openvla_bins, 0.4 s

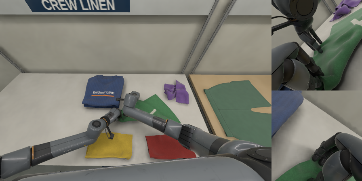R -20 83 819, -1 59 81, 27 -78 57, 37, tips 16 18 124, 26 71 125, 6 72 125, -15 71 121. L -113 185 723, 17 36 92, -48 84 -25, 0, tips 12 -40 123, 24 -51 125, 6 -56 127, -13 -47 121. Base. Head -5 52. Camera 1536, 0 -62 -79

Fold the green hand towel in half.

128 127 127 128 128 128 0 131 162 115 126 108 121 128 116 124 128 121 128 128 128 128 128 128 128 0 128 128 128 128 128 128 128 128 128 128 128 128 128 128 128 128 128
